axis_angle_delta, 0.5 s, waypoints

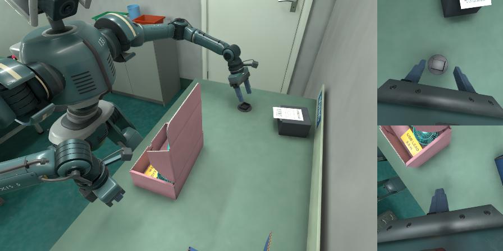R 363 -271 155, 0 20 -98, 95 -30 -6, 0. L 539 435 75, 41 -9 -91, -22 -98 0, 70. Base. Camera 700 -461 676, -35 66 -66, 90 42 -6

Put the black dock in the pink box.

right position: 0.0 0.0 0.0; gripper: 0.0
left position: -0.1 0.1 -5.0; rotation: 0.01 0.05 1.00 2.8
base: 0.0 0.0 0.0
